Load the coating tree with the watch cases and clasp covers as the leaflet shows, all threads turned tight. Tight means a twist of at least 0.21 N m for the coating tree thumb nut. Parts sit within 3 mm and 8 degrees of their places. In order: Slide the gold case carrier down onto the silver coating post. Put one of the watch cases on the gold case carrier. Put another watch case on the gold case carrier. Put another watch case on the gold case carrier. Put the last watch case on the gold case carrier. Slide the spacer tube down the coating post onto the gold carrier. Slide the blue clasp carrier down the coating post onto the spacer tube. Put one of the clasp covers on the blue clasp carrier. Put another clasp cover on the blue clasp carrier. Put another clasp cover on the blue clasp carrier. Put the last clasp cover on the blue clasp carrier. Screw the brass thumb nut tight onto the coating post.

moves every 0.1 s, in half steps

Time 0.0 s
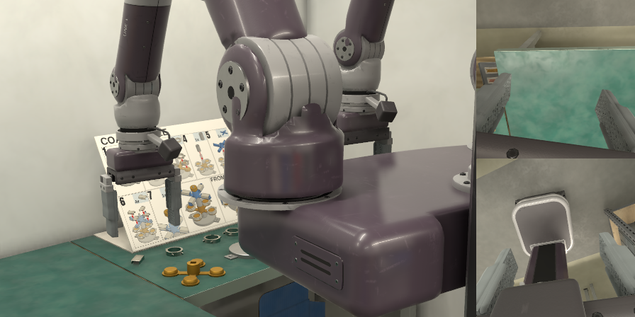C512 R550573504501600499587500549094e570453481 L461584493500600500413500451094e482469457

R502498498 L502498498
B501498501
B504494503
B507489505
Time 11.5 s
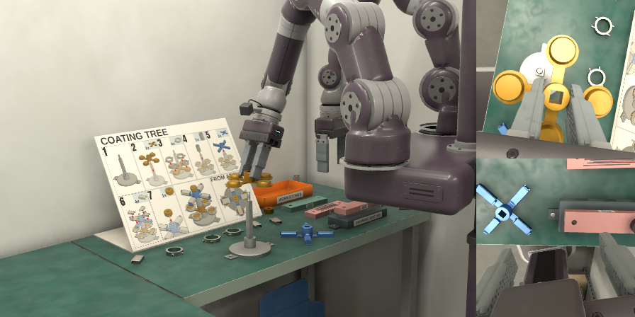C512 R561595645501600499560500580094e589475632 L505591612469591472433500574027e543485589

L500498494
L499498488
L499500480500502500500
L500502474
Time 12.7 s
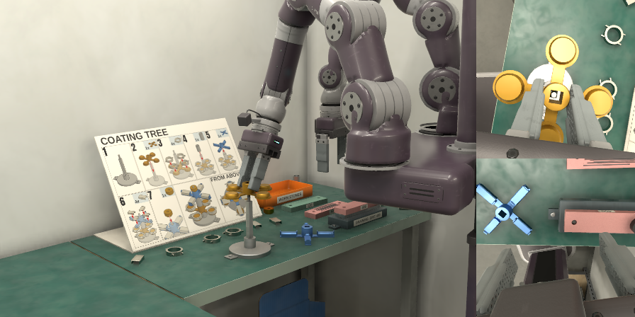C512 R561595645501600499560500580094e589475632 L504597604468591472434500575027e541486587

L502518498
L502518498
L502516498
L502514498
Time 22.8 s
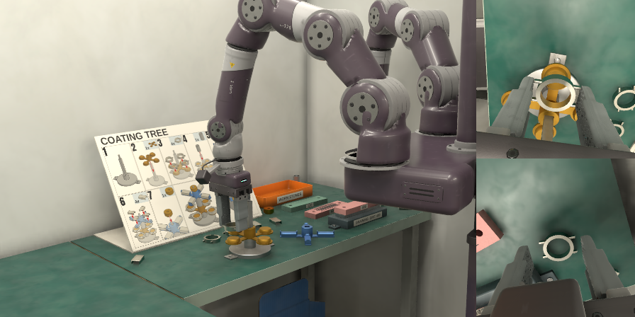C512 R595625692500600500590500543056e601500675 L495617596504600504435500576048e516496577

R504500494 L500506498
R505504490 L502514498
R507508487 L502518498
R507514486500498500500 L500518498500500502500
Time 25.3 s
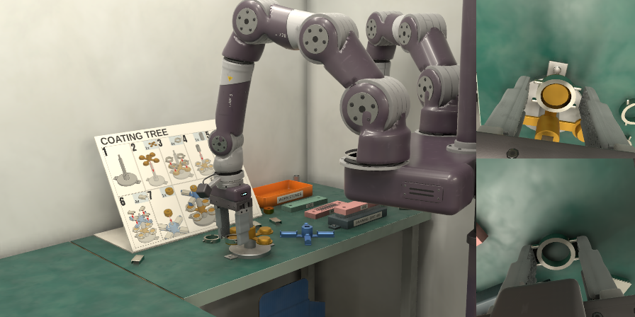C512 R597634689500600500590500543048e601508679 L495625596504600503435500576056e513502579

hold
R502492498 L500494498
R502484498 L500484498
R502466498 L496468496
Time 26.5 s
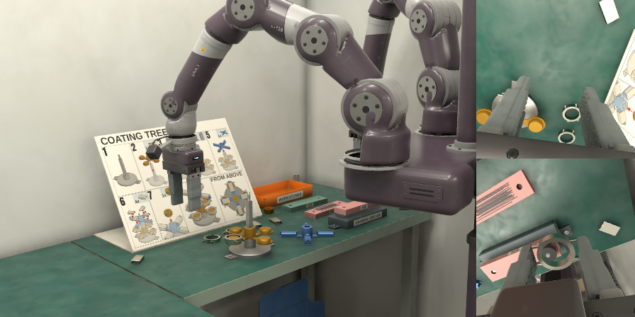C512 R588602679501600501589499546048e602481656 L467603595501600500435500576056e510495572

R430500416498494502500 L462490497
R426510409498492502500 L480494499
R424514405498492502500 L494496500
R422514407498492502500
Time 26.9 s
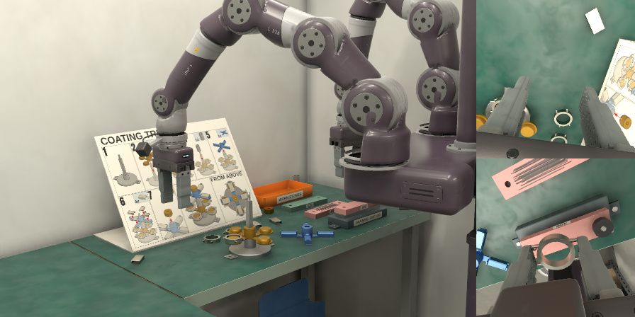C512 R572605659501600501586499551048e590481646 L463602594500600500435500576056e508497571

R422512405498492502500
R422512405498492502500
R422514405496492502500
R422514405496492502500
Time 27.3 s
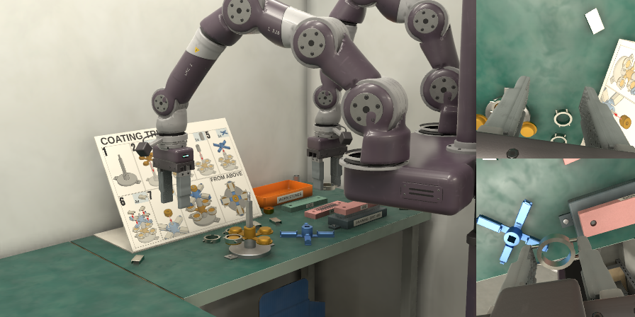C512 R555608639501600501583498556048e578484633 L463602594500600500435500576056e508497571

R424512405498492502500
R424512405498492502500
R424512405496492502500
R424512405496494502500
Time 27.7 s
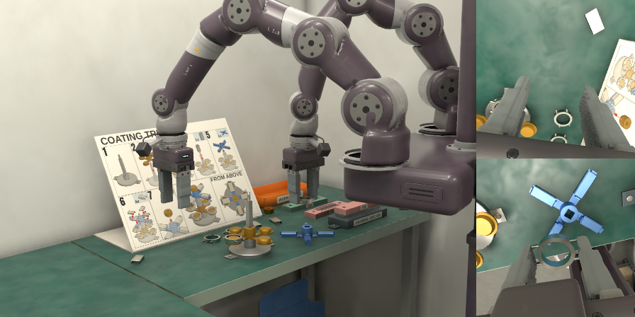C512 R538610619501600501579499561048e568489620 L463602594500600500435500576056e508497571

R426514407498492502500
R426514409498492502500
R430514412498494502500
R439516424498494502500
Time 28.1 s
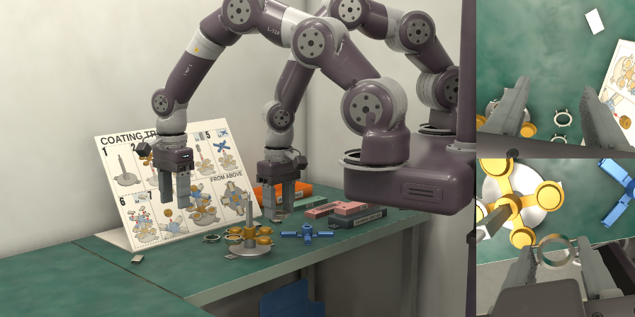C512 R522614600501600501576499565048e561497607 L463602594500600500435500576056e508497571

R450514439498494502500
R465512458
R480510475
R491506487 L504498500
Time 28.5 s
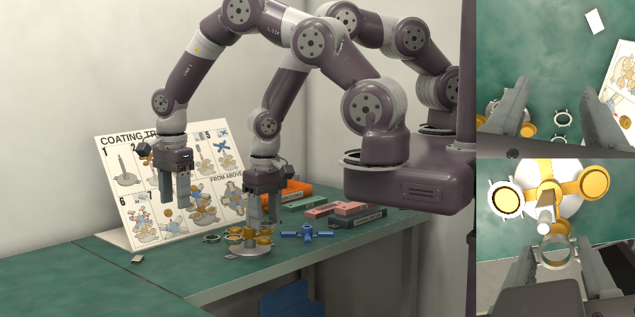C512 R515616592500600501575499566048e557503602 L463602594500600500435500576056e508497571

hold
hold
R502498500500498500500
hold
hold
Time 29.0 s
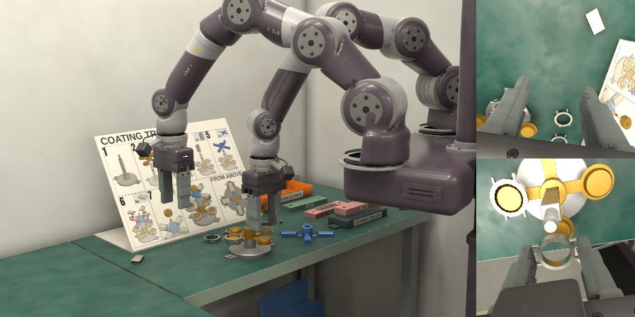C512 R515617591500600500574500567048e556504601 L463602594500600500435500576056e508497571

hold
R504498502
R504500504 L504496502
L504496504
hold
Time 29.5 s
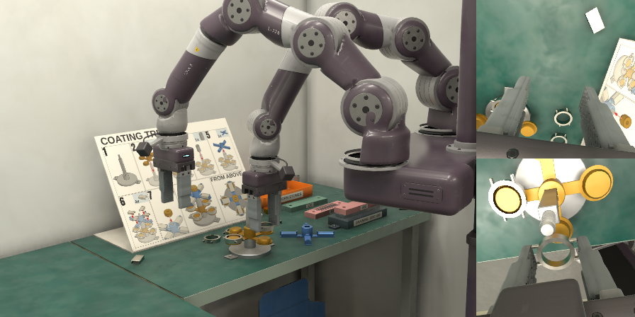C512 R515617592500600500574500567048e556504601 L463602595500600500435500576056e508497571

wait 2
R502500502
R502502504500502500500
R503508508 L502498500
R503514508500502500500
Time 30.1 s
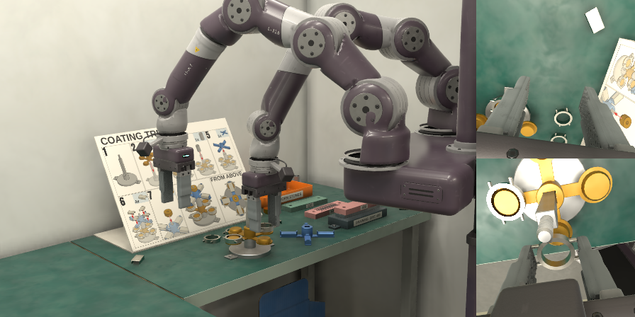C512 R515618592500600500575499566048e556505602 L463602595500600500435500576056e508497571

R503518508
R502516506500502502500
R502514502
R504512502
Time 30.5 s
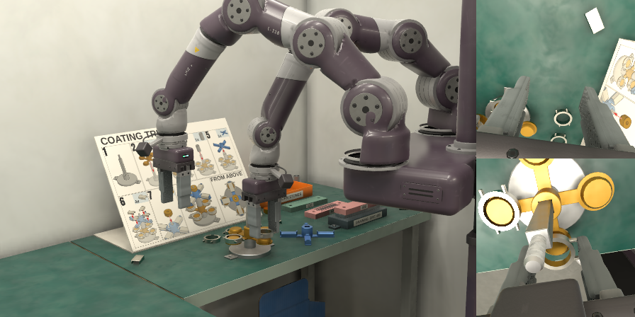C512 R515622594500600500576500565048e554507602 L463602595500600500435500576056e508497571

R504510502
R502508500
R502506500
R504506500498500500500
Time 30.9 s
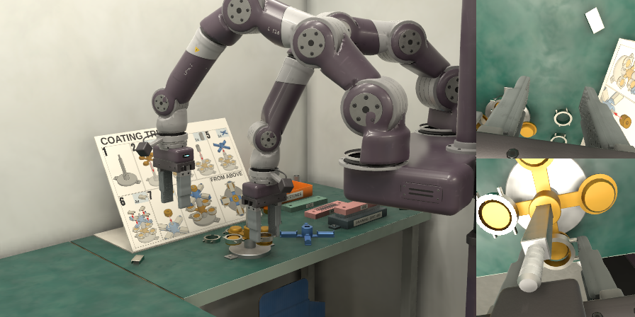C512 R515624594500600501576500565048e554509602 L463602595500600500435500576056e508497571

hold
R502500500
hold
hold
R502498500500500500510
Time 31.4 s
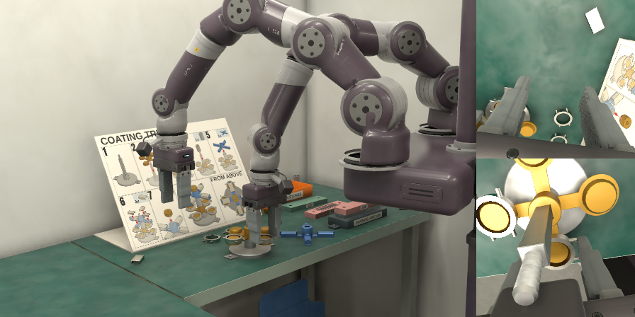C512 R515625594500600500576500565048e553510602 L463602595500600500435500576056e508497571

R502498500500500500508
hold
hold
R504496500
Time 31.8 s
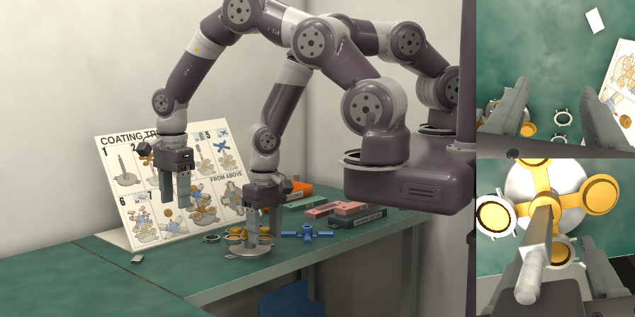C512 R515625594500600500576500565056e553510602 L463602595500600500435500576056e508497571

R504488500
R504480502
R507468508
R513460515
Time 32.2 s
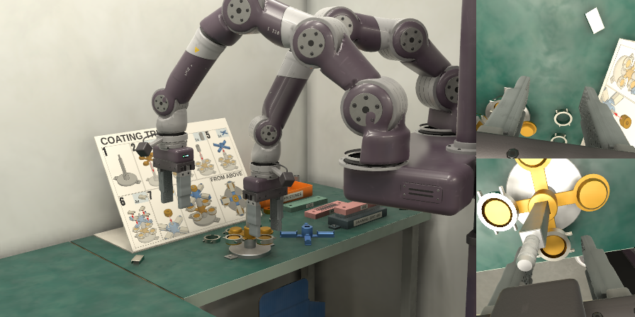C512 R516620595500600500576500565056e555506603 L463602595500600500435500576056e508497571

R522460529
R533468546502500500500
R541484567
R542500585502498502500
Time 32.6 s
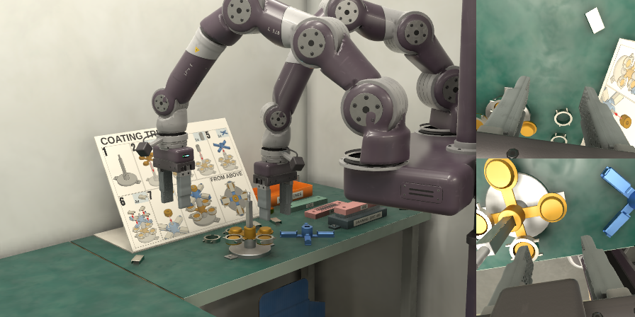C512 R523615607499600500576500565056e560498609 L463602595500600500435500576056e508497571

R527514600
R503520606504498502500
R464522595
R431522575504500502500
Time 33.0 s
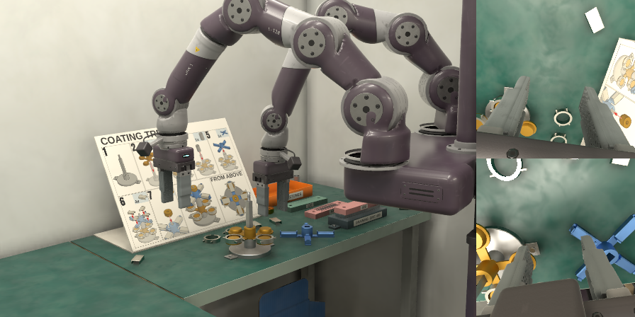C512 R519619628498600501575501566056e558501622 L463602595500600500435500576056e508497571

R411524552504500502500
R408522532504500502500
R421520517
R439518510502498504500
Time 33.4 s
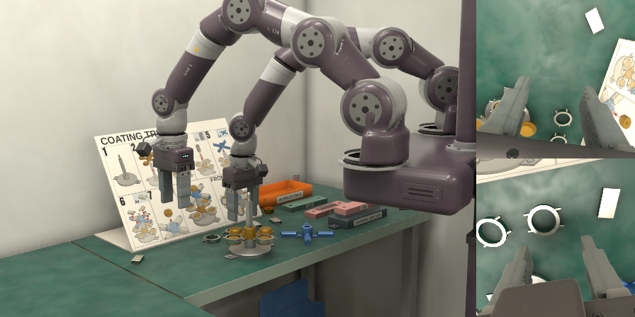C512 R501624634498600503575499567056e550514626 L463602595500600500435500576056e508496571

R460514505
R478508501
R492504501
hold
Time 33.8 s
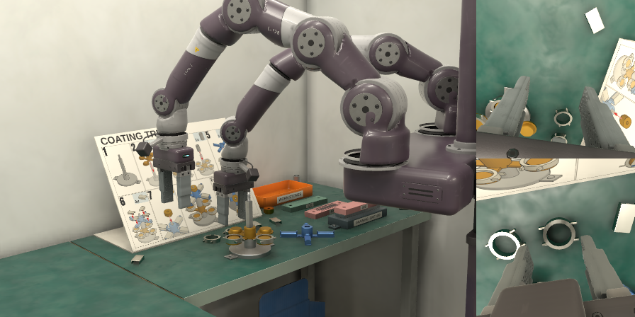C512 R496626634497600503574500567056e547519626 L463602595500600500435500576056e508496571

hold
hold
R502500502
R502502504
R501508508
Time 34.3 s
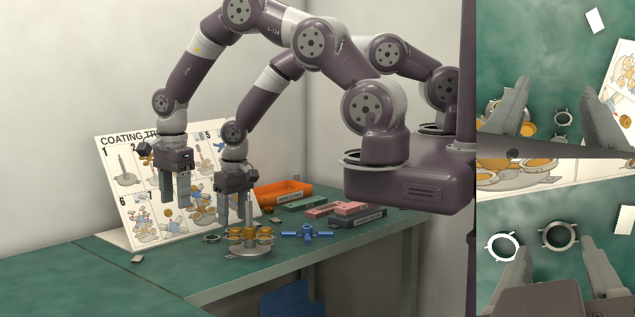C512 R496627635497600503574500567056e547520627 L463602595500600500435500576056e508497571

R501512510502502500500
R503518508
R504522504
R502522502500500502500
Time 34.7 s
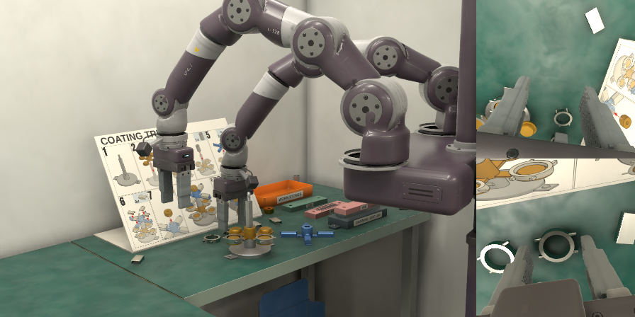C512 R496632636497600504575499566056e546523627 L463602595500600500435500576056e508497571

R502518502
R502512502
R502506500
hold
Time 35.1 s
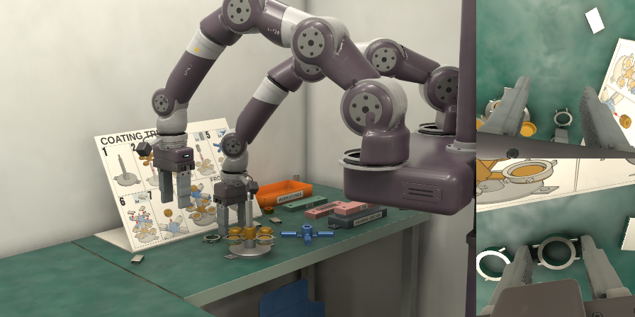C512 R496634636496600504575500566056e546526627 L463602595500600500435500576056e508496571

R504500500
R504500500500500500460
R502498500500500500460
R502498500500500500460
R502498500500500500490
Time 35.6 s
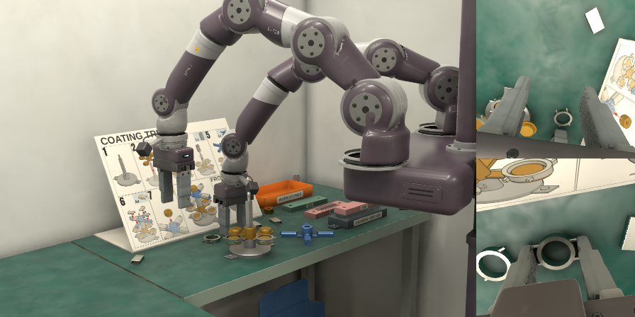C512 R496635636497600504575499566048e546526627 L463602595500600500435500576056e508497571

R502498500500500500490
R502498500500500500490
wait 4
R502488502
R504474502
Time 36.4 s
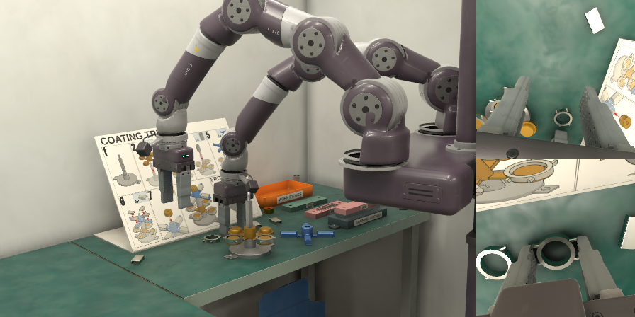C512 R496633636497600504575499566048e546526627 L463602595500600500435500576056e508497571

R510460499500492500500
R516450495500482500500
R527446490500466500500
R539452485500450500500
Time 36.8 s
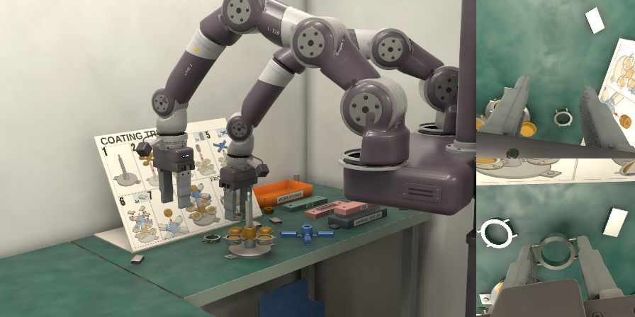C512 R500623635495600504560500580048e549515627 L463602595500600500435500576056e508497571

R549468479500434498500
R554482468500422498500
R551488457500414498500
R547492447500412498500
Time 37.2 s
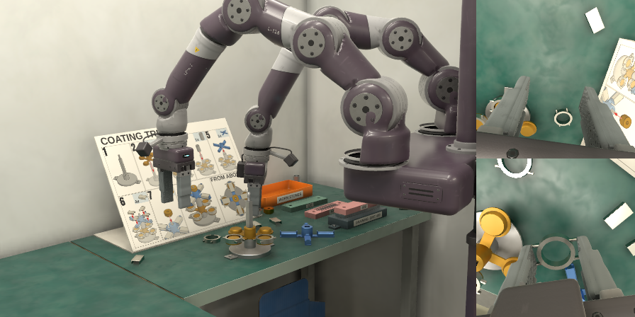C512 R511619627494600500504500600048e555505624 L463602595500600500435500576056e508497571

R538494441500412498500
R528492440500416498500
R517492447500428500500
R509494455500442500500
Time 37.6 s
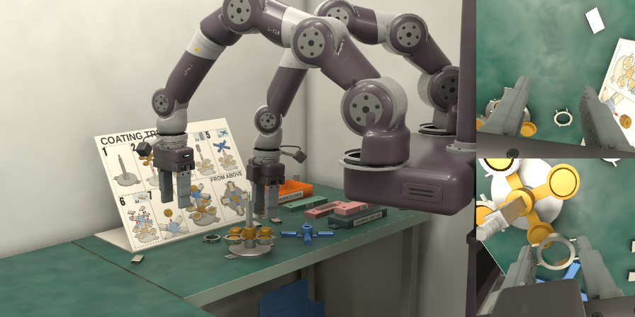C512 R516617615495600497447500585048e557502617 L463602595500600500435500576056e508497571

R508498469500460498500
R505498482498478500500
R503498492498490500500
hold
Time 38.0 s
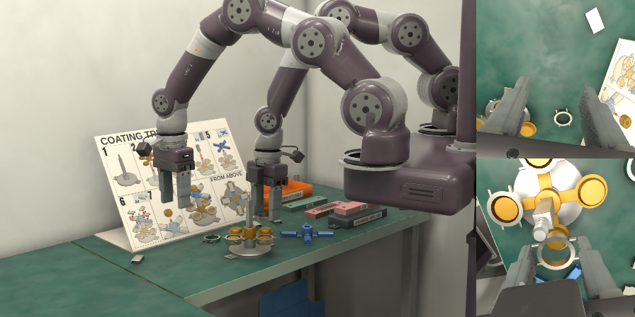C512 R516617611496600496434501575048e557501615 L463602595500600500435500576056e508497571

hold
R502506502
R502516502
R502520500
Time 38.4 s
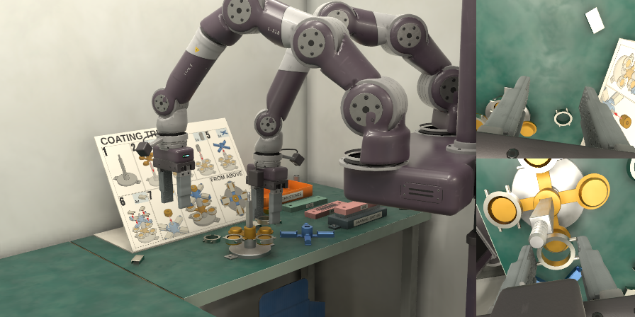C512 R516620611497600496435501576048e556503615 L463602595500600500435500576056e508497571

R500518500502500502500
R502514500
R502512500
R502508500
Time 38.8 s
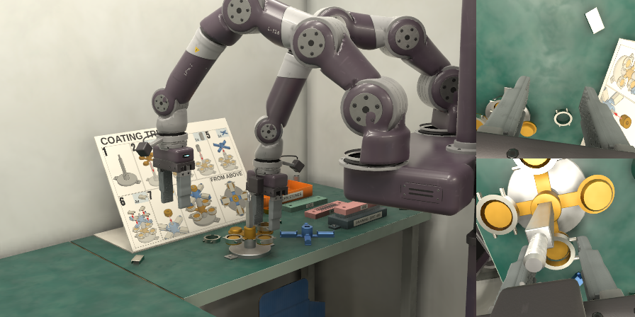C512 R516623611496600497435500576048e555506615 L463602595500600500435500576056e508497571

R502506502
R502506502
R502506500
hold
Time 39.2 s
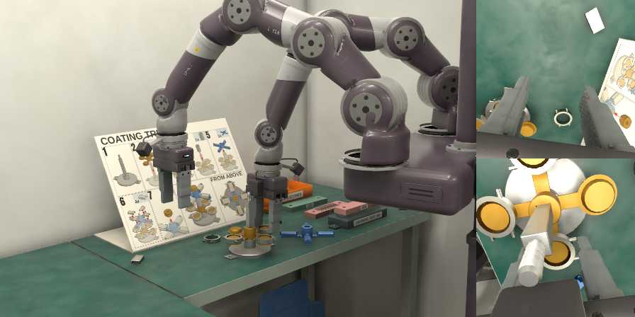C512 R516625611496600497435500576048e554507615 L463602595500600500435500576056e508497571

hold
hold
R504500500500500500510
R504500500500500500508
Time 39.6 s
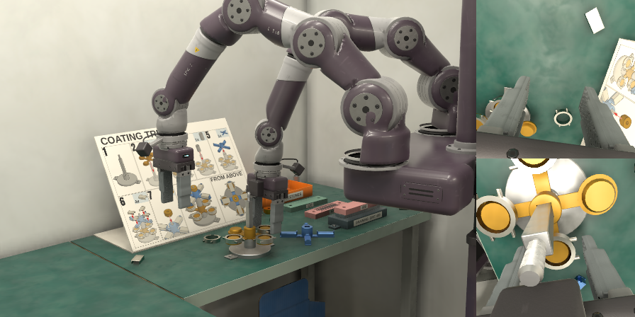C512 R516625611496600497435500576058e554507615 L463602595500600500435500576056e508497571

hold
hold
R502496500 L504498502500500500497
R502488500 L507502508500498500500
R502476502 L511510515500494500500
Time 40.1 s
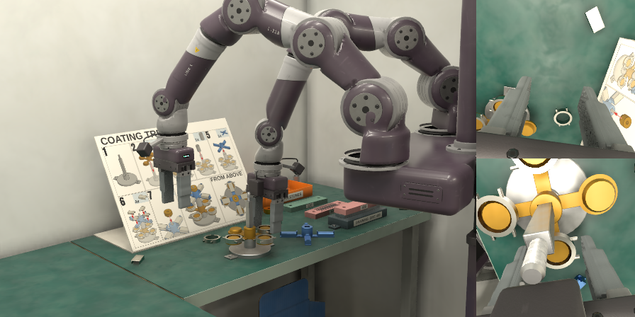C512 R516624611496600497435500576056e555507615 L463603595500600500434500575053e508497572

R505464512498504500500 L520520527500490500500
R508454524498508502478 L529532540500486500500
R511454543498516502500 L538544558500480500500
R516460565496524502500 L545552569500474500500
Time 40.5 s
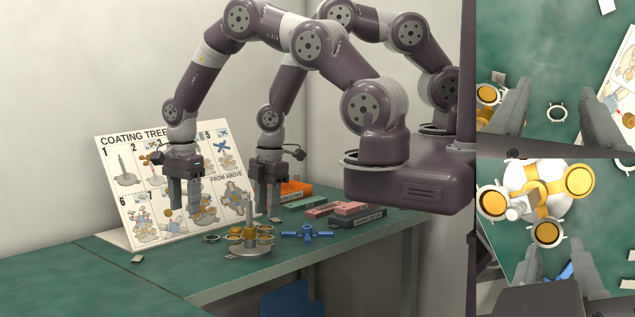C512 R517615617494600496440500580034e559499618 L469610604501600500426501568053e509502578

R520476589496532506500 L545556575500474502500
R523492607497538508500 L545554571500474502500
R528502616497542508500 L540546561500478500500
R528506620499544508500 L533536548502482500500
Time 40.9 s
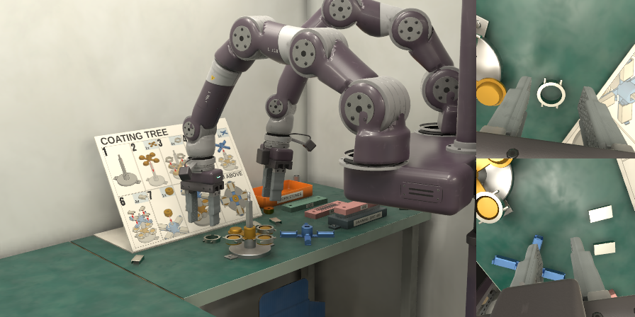C512 R521612639488599495464501593034e564496633 L478622620500600499415501552053e512511590

R528508620499544508500 L522524531502488500500
R526506623501544508500 L513514517502494500500
R528506624501546508500 L507504510
R528508622503546508500
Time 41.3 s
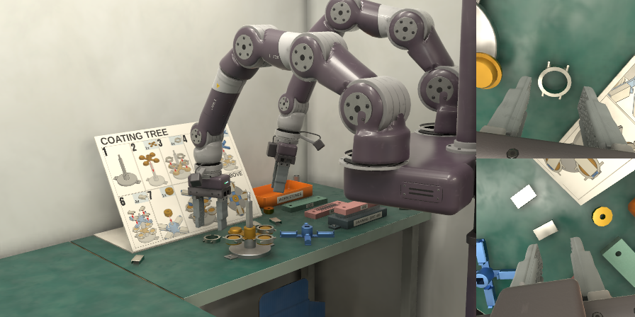C512 R527614666480598498497501600034e570498648 L481626625500600500412500547053e513515593

R528508622503546508500 L500498498500500500500
R526506625503544510500 L500498498
R528506624505544510500
R528506624507546508500
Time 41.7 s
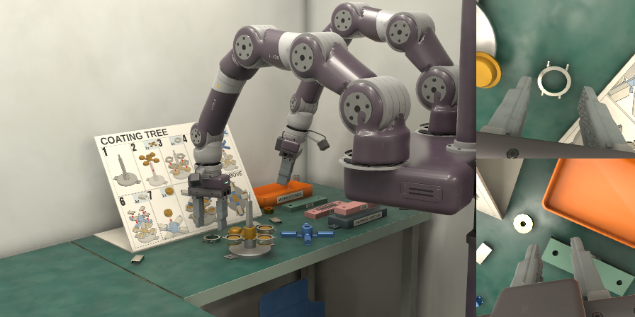C512 R532616693475596507531501595034e576503661 L481626625500600500412500547053e513515593

R528506624507546508500
R528506622507544508500
R530506624507544508500
R530506624509544507500
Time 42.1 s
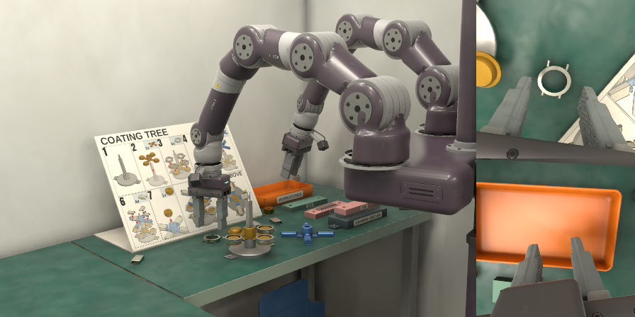C512 R538618721474595519561501579034e581510673 L481626625500600500412500547053e513515593

R530506618509544507500
R527506610508542505500
R522508593508534503500
R517508573508526503500
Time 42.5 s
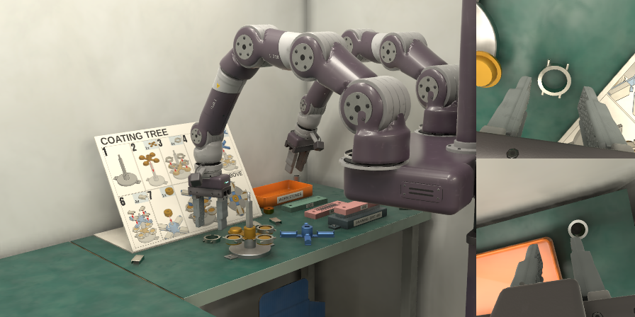C512 R544620745478593531582501558034e584520682 L481626625500600500412500547053e513515593

R511508545506518502500
R506506524504510502500
R503502508
R500498500502502500500
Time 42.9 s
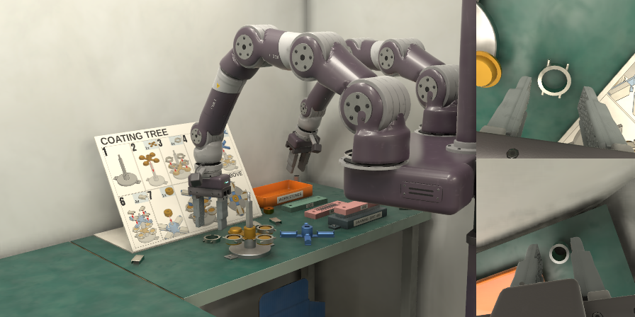C512 R545621752479591535586501550034e584525684 L481626625500600500412500547053e513515593

hold
hold
hold
hold
L500498496
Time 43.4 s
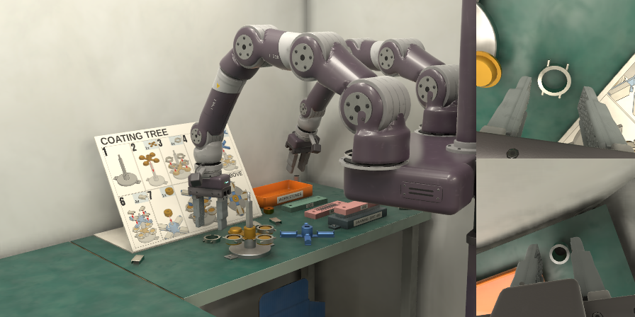C512 R545621752480591535587500550034e584525684 L481626625500600500412500547053e513515593

R500496494 L500498494
hold
hold
hold
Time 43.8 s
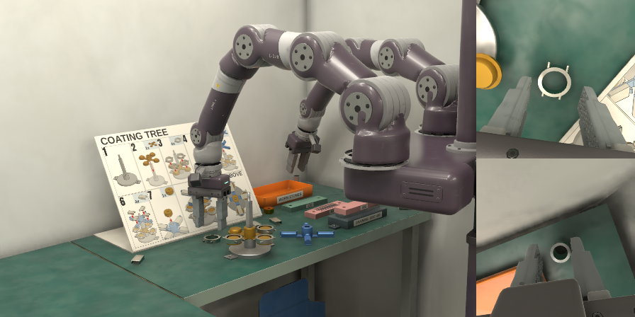C512 R545621752480591535587500550034e584525684 L481626624500600500412500547053e513515593

R500498498 L500506498
L502514498500502500500
L504520498500504500500
L504522498
